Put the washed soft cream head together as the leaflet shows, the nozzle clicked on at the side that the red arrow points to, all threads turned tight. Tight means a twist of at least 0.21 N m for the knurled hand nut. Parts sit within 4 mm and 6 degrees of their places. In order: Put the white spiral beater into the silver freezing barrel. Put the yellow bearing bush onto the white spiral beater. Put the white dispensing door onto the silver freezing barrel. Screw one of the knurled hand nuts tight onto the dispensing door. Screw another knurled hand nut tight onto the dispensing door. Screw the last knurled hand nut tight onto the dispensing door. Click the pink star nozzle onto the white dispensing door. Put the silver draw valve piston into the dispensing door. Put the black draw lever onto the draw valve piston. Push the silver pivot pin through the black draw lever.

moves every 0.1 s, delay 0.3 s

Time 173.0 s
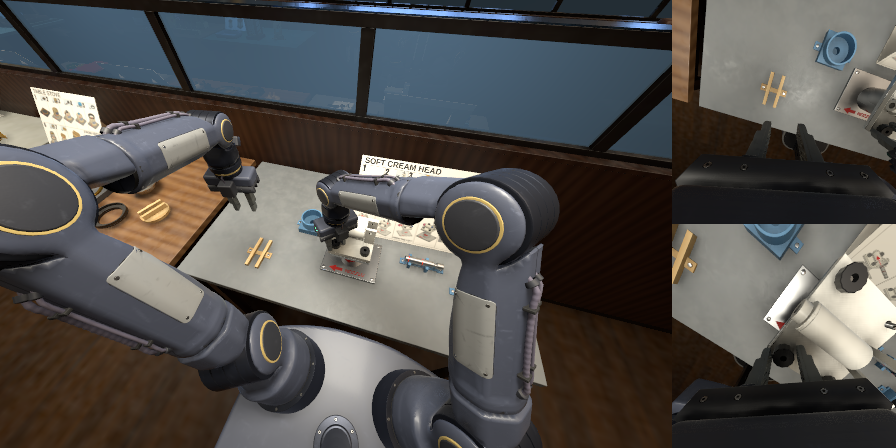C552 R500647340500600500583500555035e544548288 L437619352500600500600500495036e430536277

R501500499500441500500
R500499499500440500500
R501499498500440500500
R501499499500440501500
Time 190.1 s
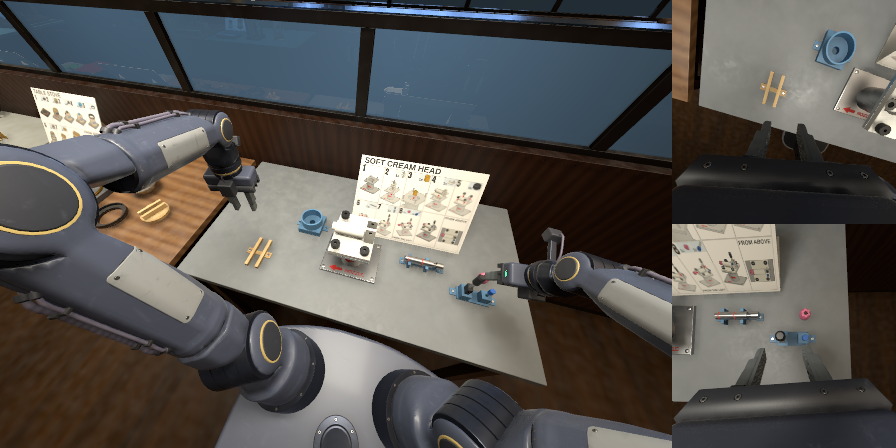C552 R606638310508591540598500481052e584535228 L437618352500600500600500495036e430536278

B496480503
B495473504
B495466505
B493460506
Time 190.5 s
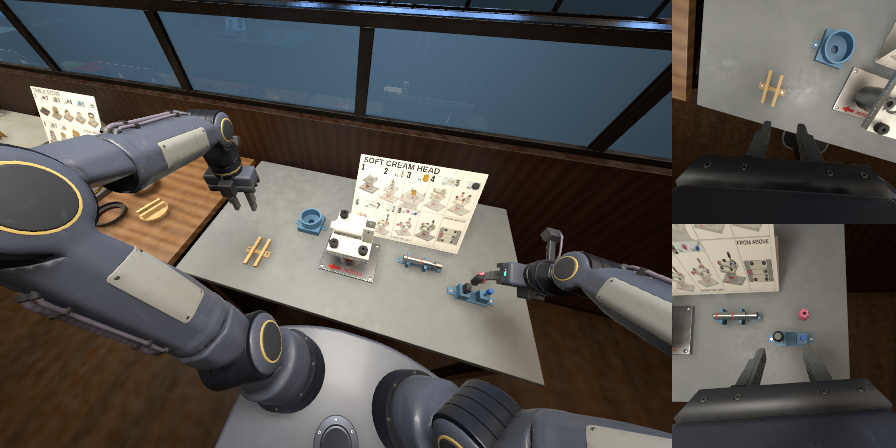C552 R606638310508591540598500481052e584535229 L437618352500600500600500495036e430536277

B492455507
B491451508
R500499498 B491445508
B490441508
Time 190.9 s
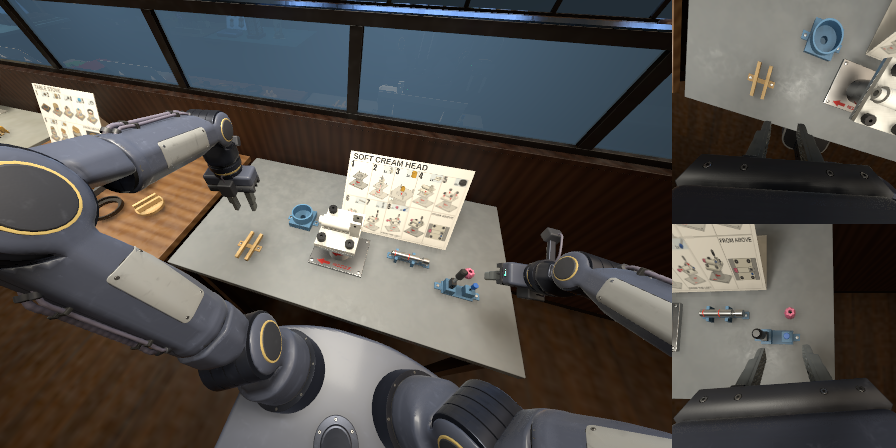C552 R606638310508591540598500481052e584535229 L437618352500600500600500495036e430536277

B489437509
B489434510
B488430511
B488429511
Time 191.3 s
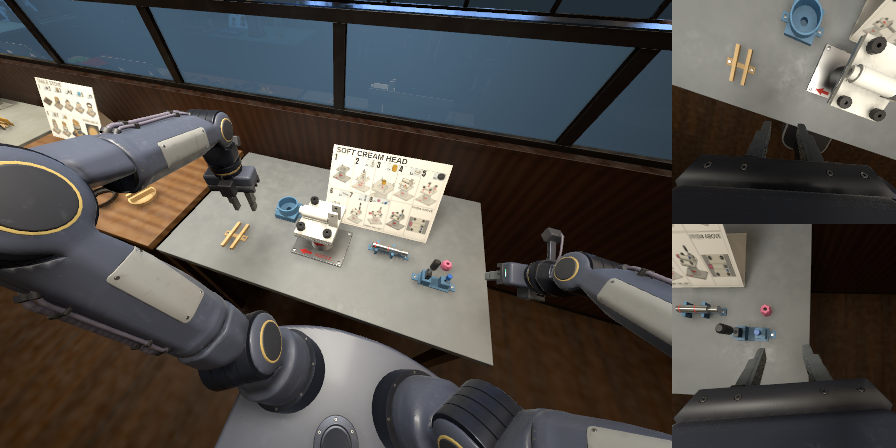C552 R606638310508591540598500481052e584535228 L437618352500600500600500495036e430536278

B487427511
B487426511
B488426511
B488426511
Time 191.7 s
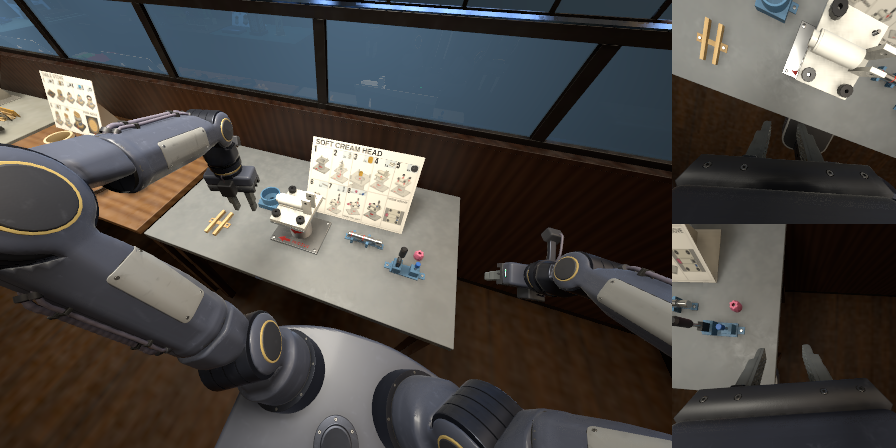C552 R606638310508591540598500481052e584535229 L437618352500600500600500495036e430536278

B488427511
B487428511
B488430510
B488432510
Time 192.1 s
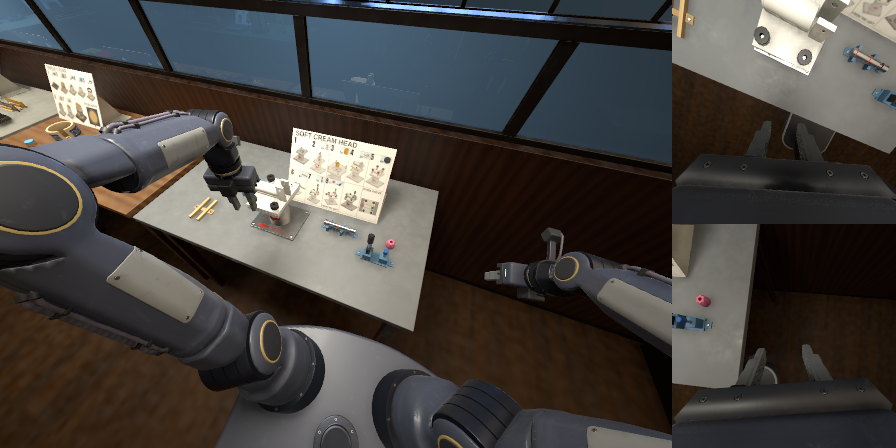C552 R606638310508591540598500481052e584535229 L437618352500600500600500495036e430536278

B489436509
B490440509
B491444508
B491449508
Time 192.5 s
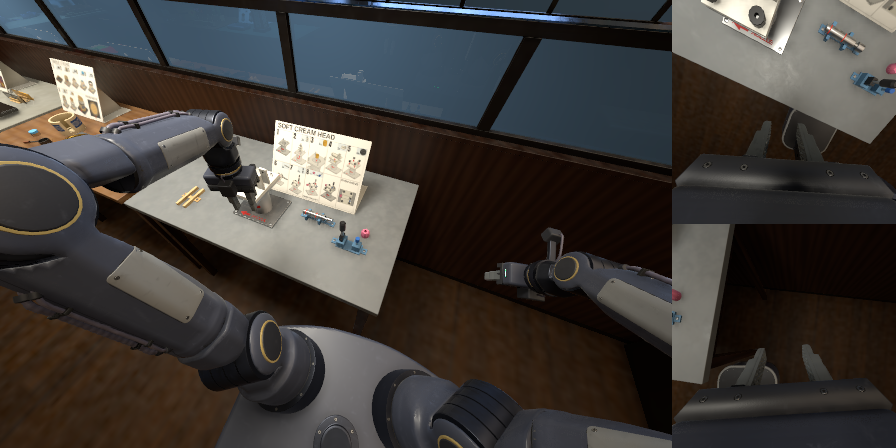C552 R606638311508591540598500481052e583535229 L437618352500600500600500495036e430536278

B491453507
L499500499 B493459506
B494465505
B495472504
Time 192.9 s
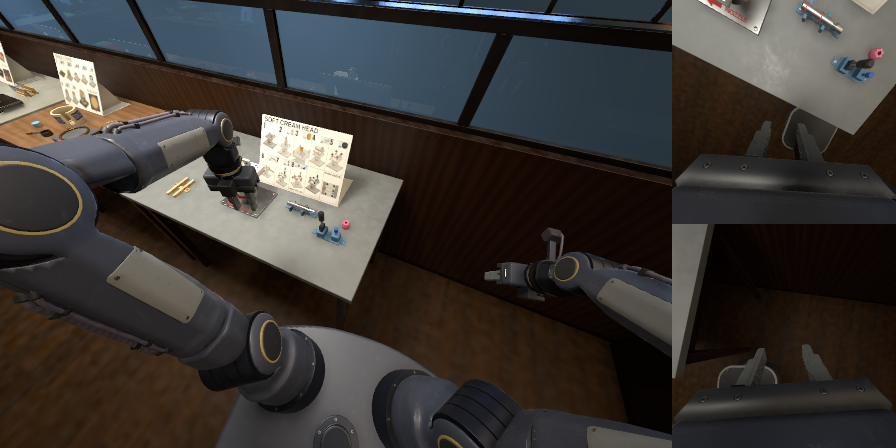C552 R606638310508591540598500481052e583535229 L437618352500600500600500495036e430536278

B496479503
B497484503
B499491502
B500496502
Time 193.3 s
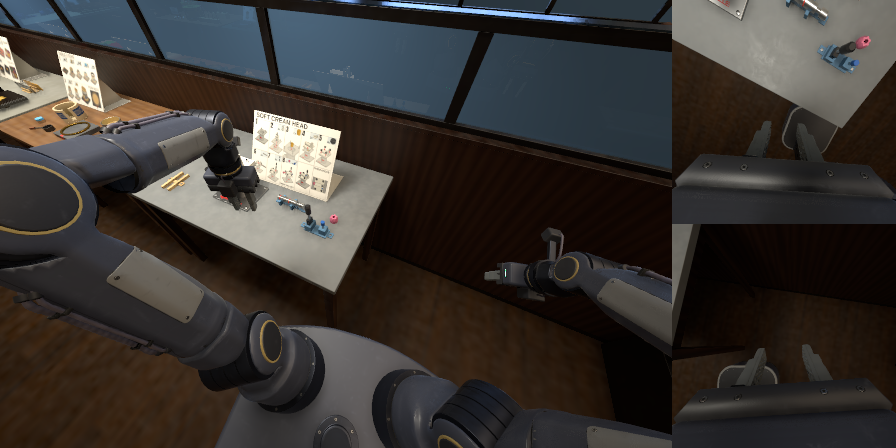C552 R606638311507591540598500481052e583535229 L436618352499600500600501495036e429536278

B502496506
B504493513
B507488522
B511484530
